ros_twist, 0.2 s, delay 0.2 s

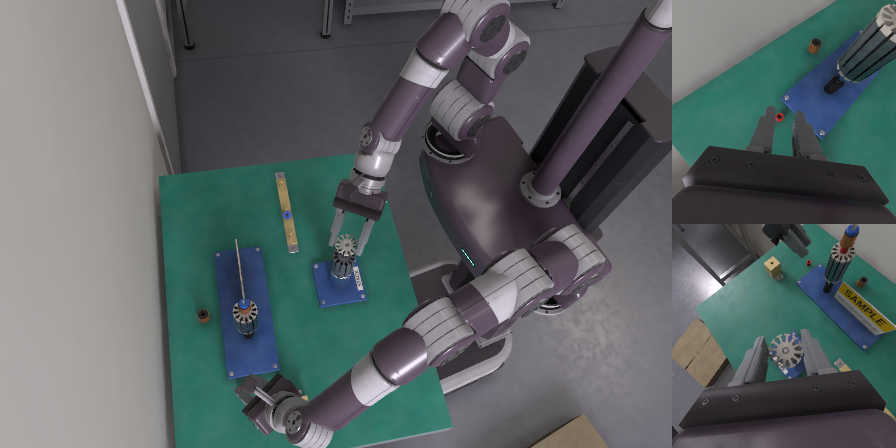R 382 -40 206, 44 46 -77, 73 -68 1, 47. L 655 121 65, 29 -63 -72, -91 -42 1, 27. Base. Camera 696 417 1225, -26 -43 -86, -91 40 8

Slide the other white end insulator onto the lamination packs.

right_twist: {linear: {x: 0.000, y: -0.007, z: -0.101}, angular: {x: 0.00, y: 0.00, z: 0.00}}
right_gripper: {position: 0.037}
left_twist: {linear: {x: 0.025, y: -0.036, z: -0.065}, angular: {x: 0.00, y: 0.00, z: 0.00}}
left_gripper: {position: 0.027}
cmd_vel: {linear: {x: 0.000, y: 0.000}, angular: {z: 0.00}}
